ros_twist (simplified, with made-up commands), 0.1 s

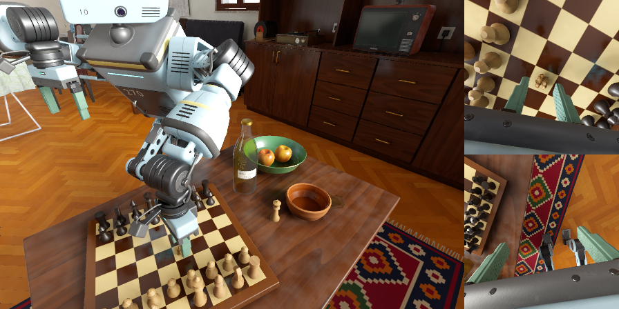R 494 70 290, 0 0 -100, 0 -100 0, 110. L 602 466 50, 0 -1 -100, -50 -87 1, 40. Camera 879 707 523, -79 -31 -53, -37 93 0

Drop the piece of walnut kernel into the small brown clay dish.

right_twist: {linear: {x: 0.000, y: 0.000, z: 0.000}, angular: {x: 0.00, y: 0.00, z: 0.00}}
right_gripper: {position: 0.110}
left_twist: {linear: {x: 0.001, y: -0.001, z: -0.035}, angular: {x: 0.00, y: 0.00, z: 0.00}}
left_gripper: {position: 0.040}
